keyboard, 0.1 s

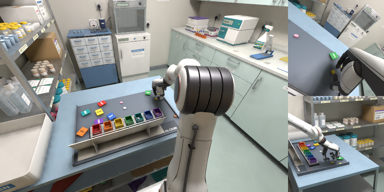R 97 591 704, 0 100 0, -35 0 94, 11, tips 24 43 155, 25 90 157, 9 61 105, -14 57 94, -30 56 84. Base. Camera 632, 0 64 77, 100 0 0

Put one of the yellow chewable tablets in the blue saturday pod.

> a2 f5 w4 x1
